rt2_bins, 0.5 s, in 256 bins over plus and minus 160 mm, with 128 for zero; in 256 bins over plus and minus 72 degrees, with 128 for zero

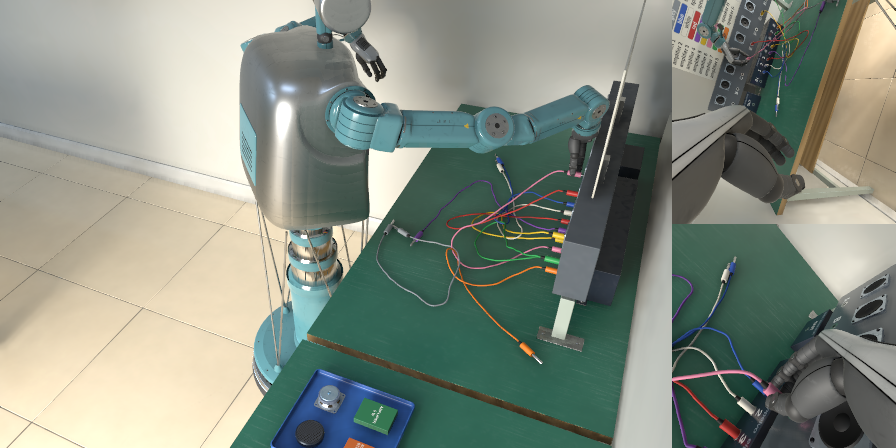R 671 -238 165, -16 -24 -96, 67 68 -28, 7, tips 15 33 124, 20 55 125, 4 55 125. L 369 440 203, 31 14 -94, -40 92 0, 24, tips 15 -27 124, 21 -66 125, 4 -66 125. Base. Camera -343 -1375 1114, 23 75 -62, 95 -32 -4

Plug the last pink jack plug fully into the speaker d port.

0 127 129 128 128 127 128 223 128 108 135 129 141 132 128 136 131 128 128 128 128 128 128 190 128 128 128 128 128 128 128 128 128 128 128 128
